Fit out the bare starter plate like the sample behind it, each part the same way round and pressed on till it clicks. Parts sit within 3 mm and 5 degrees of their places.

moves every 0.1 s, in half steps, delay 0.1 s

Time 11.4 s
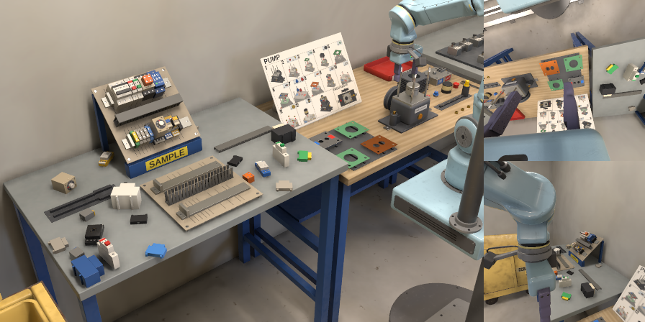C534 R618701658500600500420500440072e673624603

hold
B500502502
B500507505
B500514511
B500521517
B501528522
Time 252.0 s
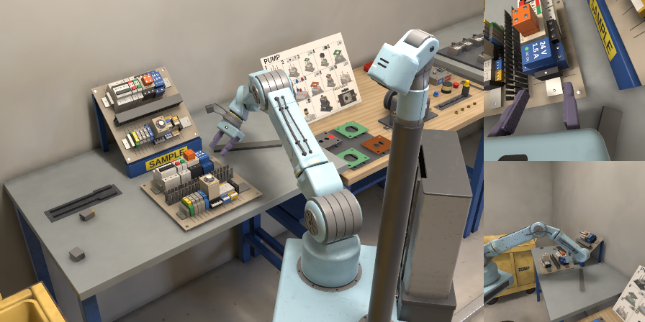C534 R472757657439566455446507584058e518682611

R536504535510512467500
R536508535511512470500
R534510534511512472500
R530512528508510473500
R522510521508508479500
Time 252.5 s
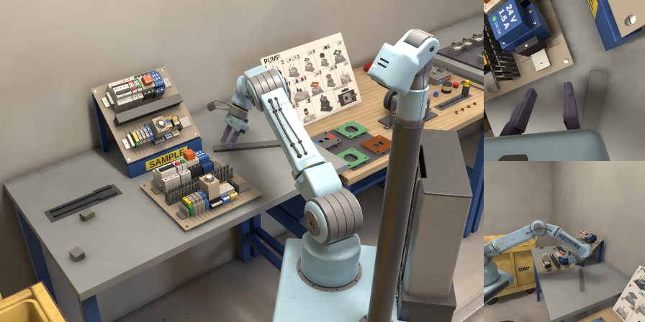C534 R481759666456584468458513590045e515682609

R519510518506508483500
R520510520506508483500
R527514525510510480500
R533518532512512475500
R538518536513514471500
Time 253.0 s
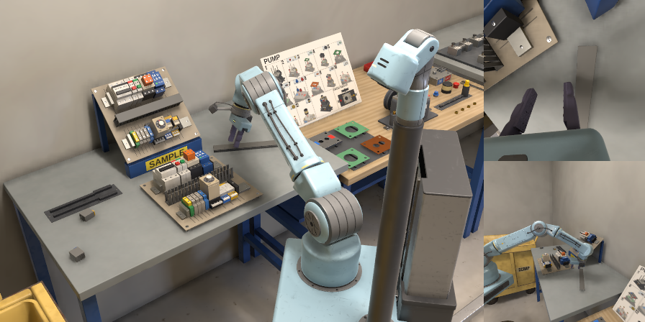C534 R488762673470593478468512594045e511683608

R539518538515516471500
R538516536517516472500
R538516536517516472500
R533514532514514475500
R525510524512510481500
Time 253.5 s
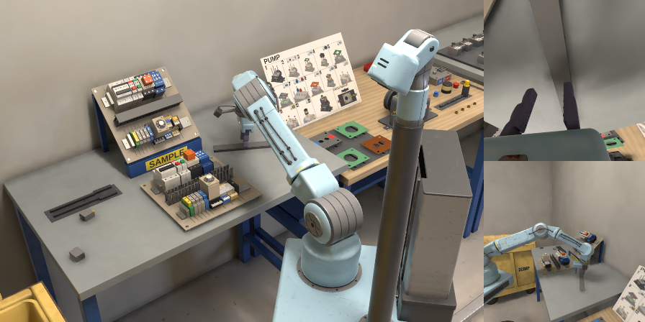C534 R498766683494600494485505599045e506688608

R517506517509506488500
hold
hold
hold
R499510502500502500500
R499522504
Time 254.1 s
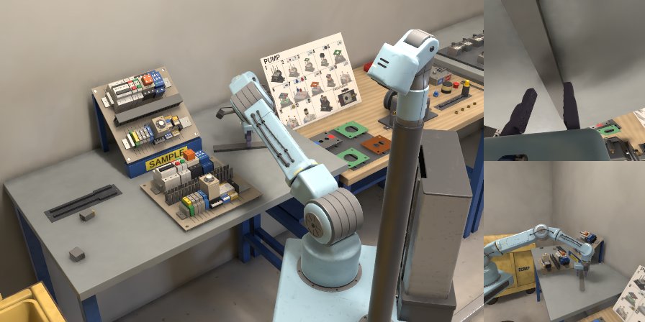C534 R501768686501600499489501599045e504691608

R499530504503502499500
R499528502503502499500
R499518497
R501506496
R502506494500500500460
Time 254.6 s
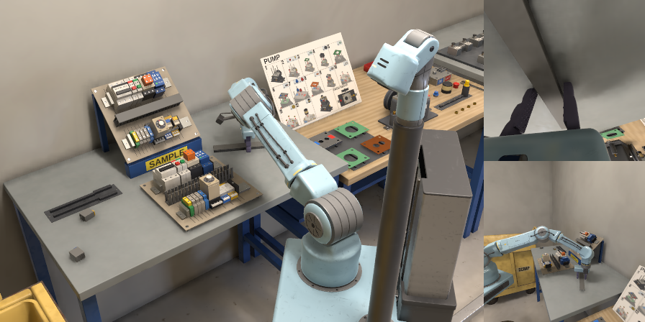C534 R500773686502600500490500600044e503694609

R501506496500500500460
R501506498500500500460
R499506502502500501461
hold
hold
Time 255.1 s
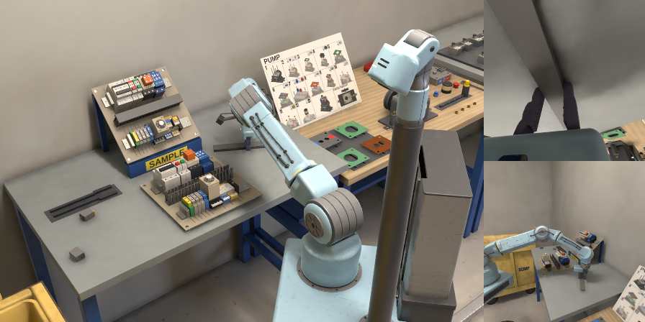C534 R501773685501600500491500600030e503694608

R499490502
R498462499
R496426494500498500500
R495400492
R487398478500494500500
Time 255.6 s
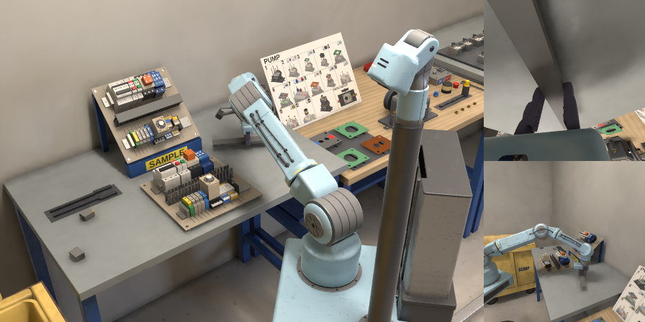C534 R500765685501600500490500600030e503689607

R473406458500490500500
R458430435498486499500
R449462419498482499500
R444484410498478499500
R442490405500478500500
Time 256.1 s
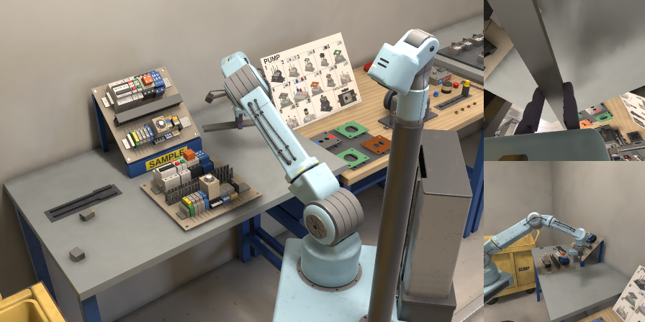C534 R492744671501600500479500598030e499670593

R441494407500478500500
R440494405498478499500
R442494405498478499500
R444494406498478499500
R443502408500480500500
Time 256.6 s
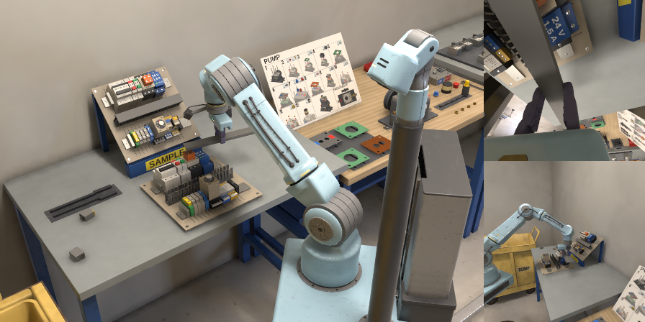C534 R476742646501600500459500591030e493657573

R446516416500480500500
R452536424498482499500
R461554438498486499500
R471562457500490500500
R483560472500494500500
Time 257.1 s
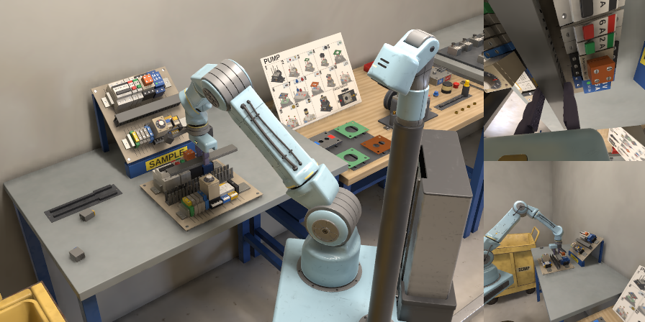C534 R463749624501600500444501583030e488653560

R492542486
R498520495500498500500
hold
hold
hold
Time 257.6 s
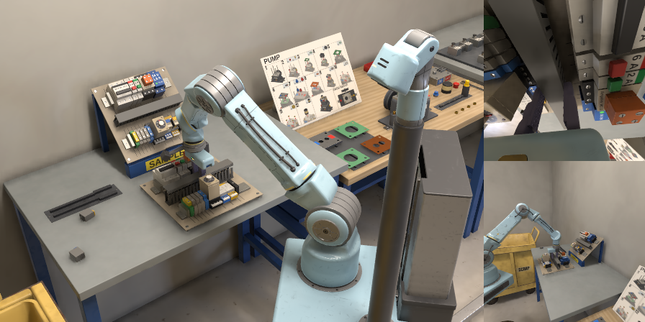C534 R461758620501600500441500581030e484657559

hold
R500504500500502500500
R502508501498504499500
R502510501
R499510502
hold
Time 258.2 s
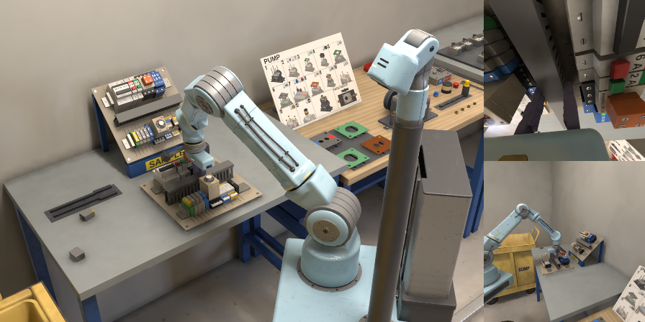C534 R461760620501600499443501582030e484658560

R497502503
R500502500
R504502495
R503502497
R497502503500498500500
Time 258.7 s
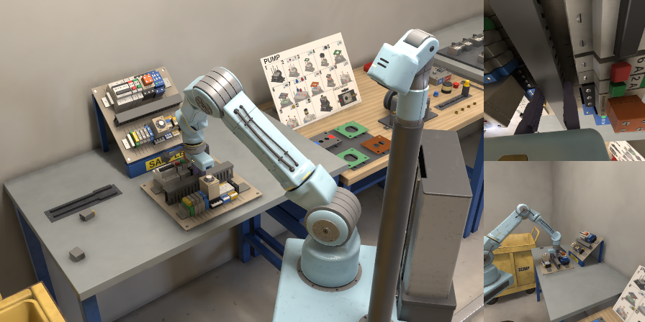C534 R461760620501600499443502582030e483658560

R499500502
R501500496
R500500500502498501500
R496500505500496500500
R499500502
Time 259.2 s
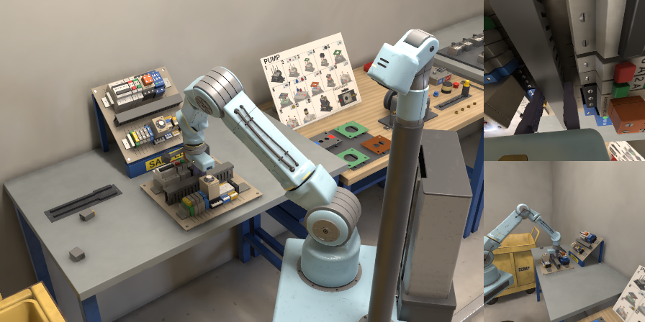C534 R461760620501600500442501582030e483658560

R501500496
R501504498502498501500
R500506500500500500500
R499506502
hold
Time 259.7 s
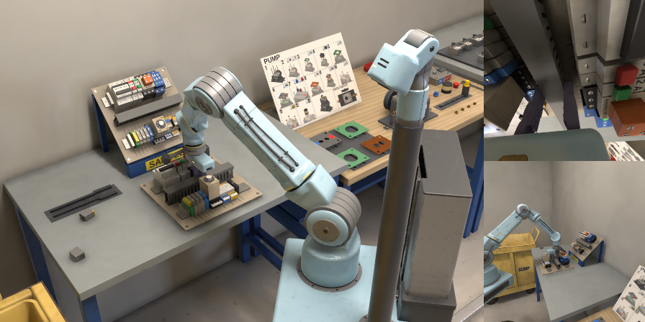C534 R461761620501600500442501581030e483658560

hold
R518508513
R534516523
R535526526
R534534523
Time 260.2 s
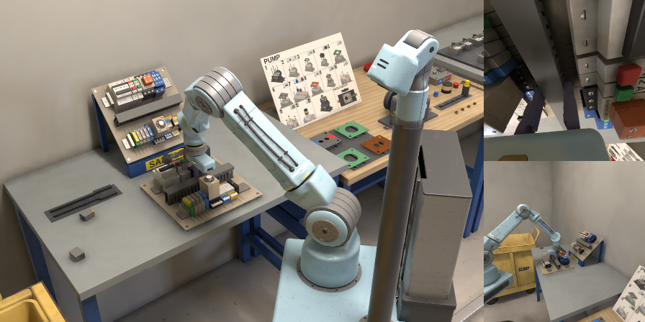C534 R461762620500600499442501581030e484658562

R509530505
R504528501
R503512503
R503498503
R503494503
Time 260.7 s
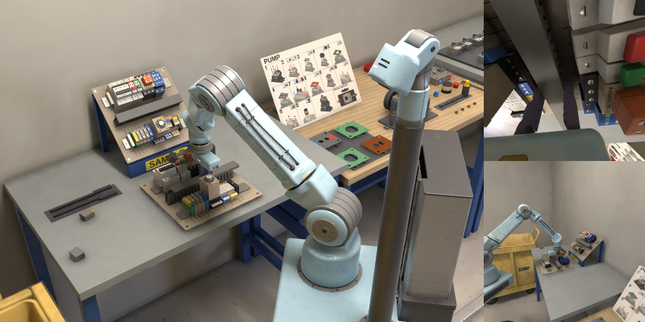C534 R465762623501600499441501581030e485659564

hold
hold
hold
R500498500
R498496499
hold
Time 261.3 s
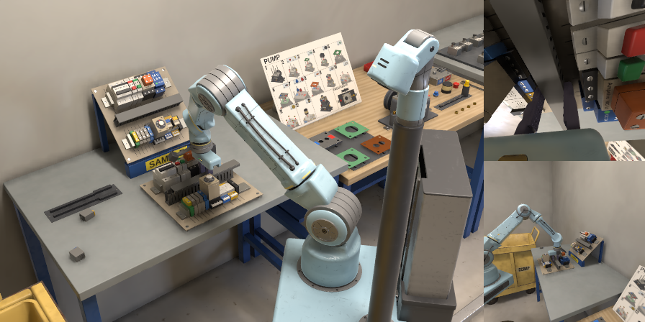C534 R466762623502600500441501581030e485658564

hold
hold
R500488500
R501478498501500498500
R501482498
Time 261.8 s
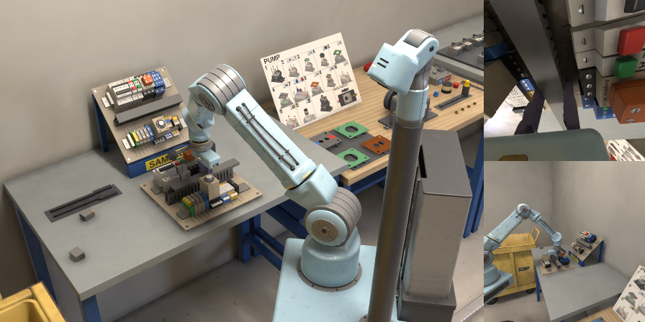C534 R465760623502600500441501581030e485657563

hold
hold
hold
hold
R491502495
R481504488
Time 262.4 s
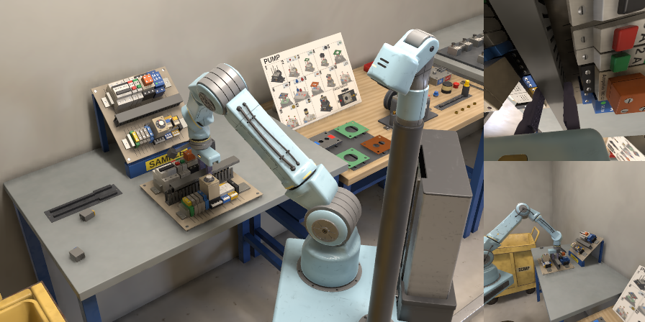C534 R465758623502600500442502581030e486657562

R476506484499502502500
R480508486
R488510491
R496510499
R499506504
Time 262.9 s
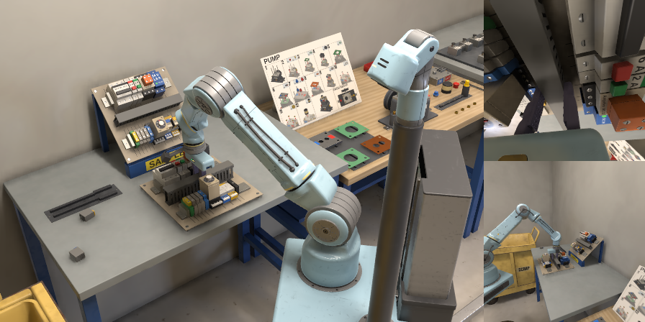C534 R461760620501600500442501582030e483658560

hold
R501502498
R504502495
R501502498500498500500
R497502503500498500500
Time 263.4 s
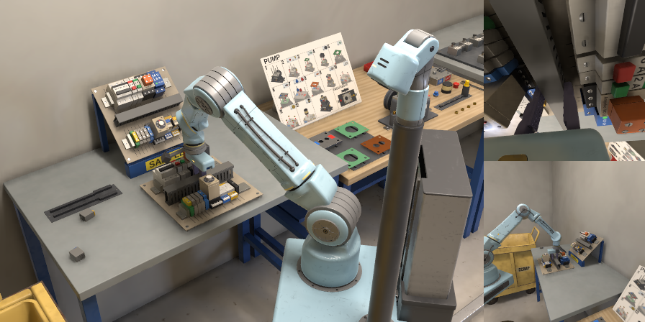C534 R461760620501600499442501582030e483658560

R499502502500498500500
R503502497
R501502498500498500500
R496502505
R499502502500498500500
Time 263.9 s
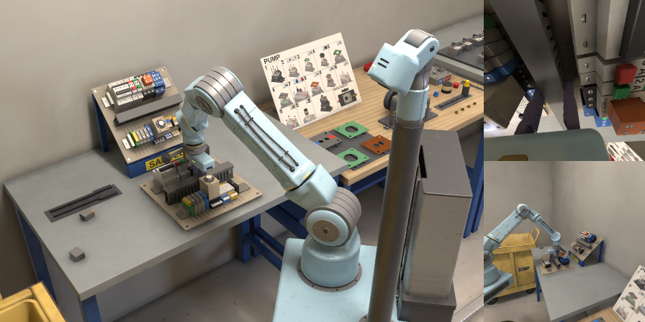C534 R461761620501600499441502581030e483658561

R503500497
R501504498
R500506500500500500500
R499504502
hold
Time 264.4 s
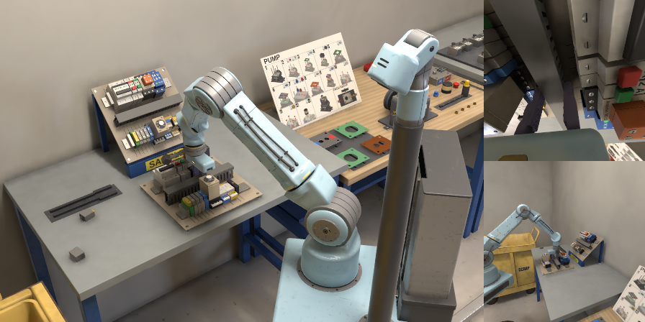C534 R461762620501600499441501581030e483658561

R500500500
hold
R500502500
R500510500
R500518500
R500530500
R500542500
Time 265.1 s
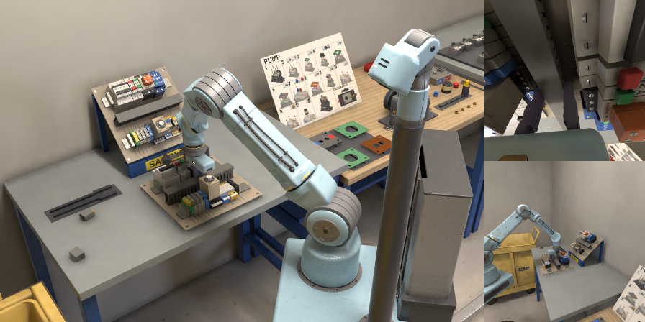C534 R461762620501600499441501581030e483659561

R500542500
R500538500
R500520500
R500502500
R500498500
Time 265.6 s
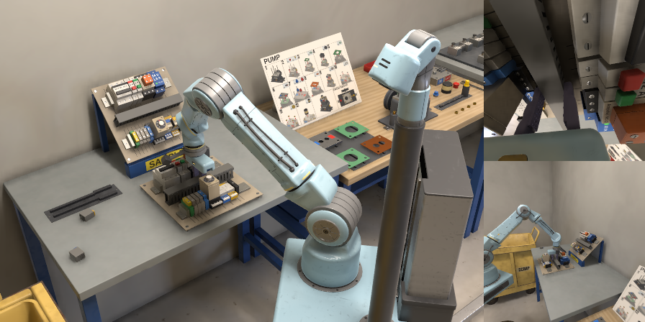C534 R461762620501600499441502581030e483659561

hold
hold
R500496500
R500494500
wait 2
R500494500502500501511
hold
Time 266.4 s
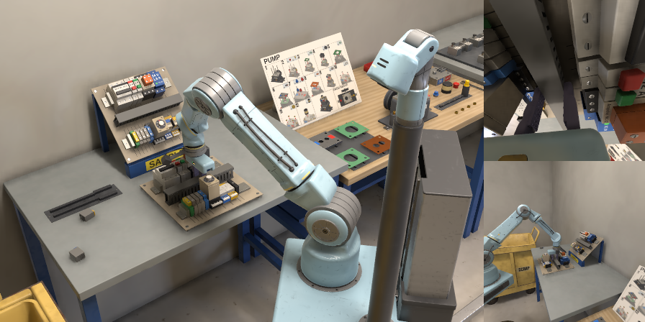C534 R461762620501600499441502581030e483659561

hold
hold
R500488500
R495464502
R487438495500494500500
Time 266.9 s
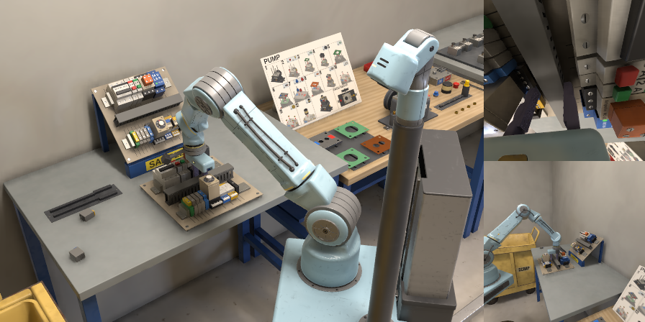C534 R461761620501600500441501581041e483658560

R475420482500484500500
R460418464500476500500
R448434450500468500500
R440464443500462500500
R438494442500462500500
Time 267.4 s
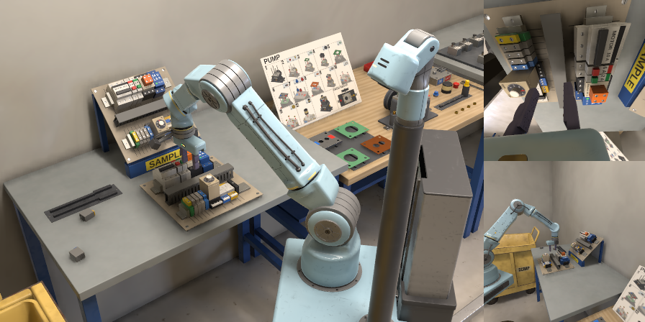C534 R452741613501600500428501569041e488650552

R436512442500462500503
R435520439500462500500
R437522440500462500500
R437524440500462500500
R437524440500462500500
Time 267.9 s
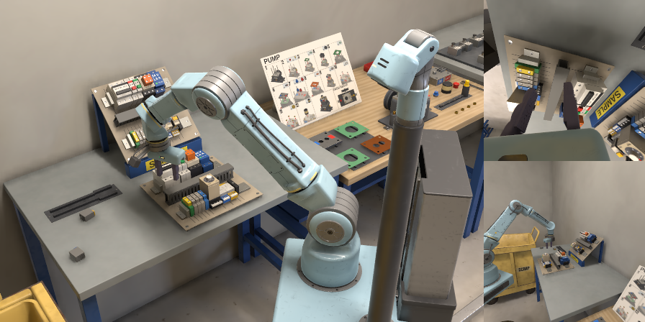C534 R434744595501600500407501536044e482652544

R438522442500462500500
R436522442500460500500
R438522442500462500500
R439522441499462502500
R437522440499462502500
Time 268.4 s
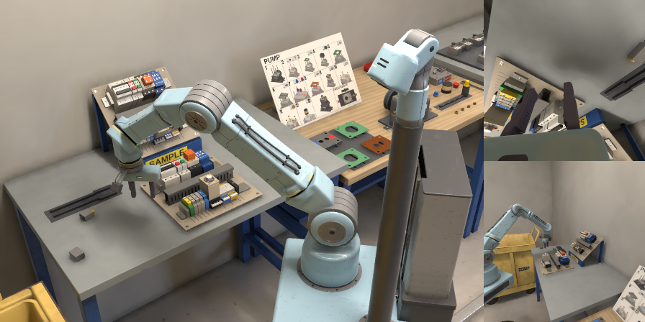C534 R418750580501600501400501504044e476657540

R437522440500462500500
R437522440500462500500
R436524442500462500500
R438524442500462500500
R437526440500460500500
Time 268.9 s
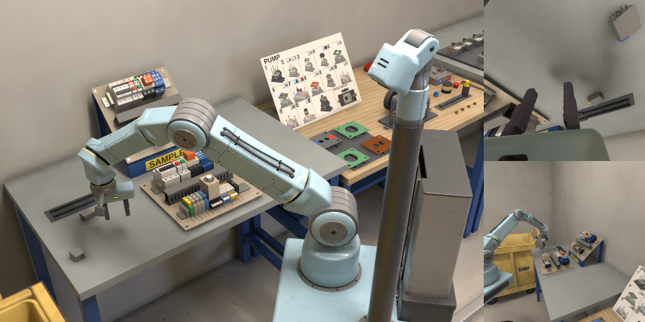C534 R401756564501600501405501468044e468667536

R438528442499462502500
R438530442499462502500
R441530446502464501500
R449528453502470501500
R459524461500476500500
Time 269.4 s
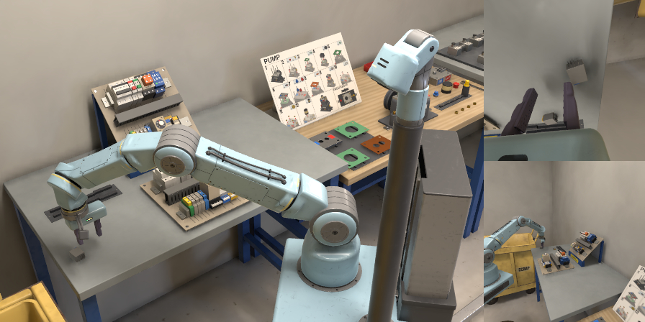C534 R385764548501600501423502436044e459682531

R474514477500484500500
R489506489
R497500497499498502500
hold
hold
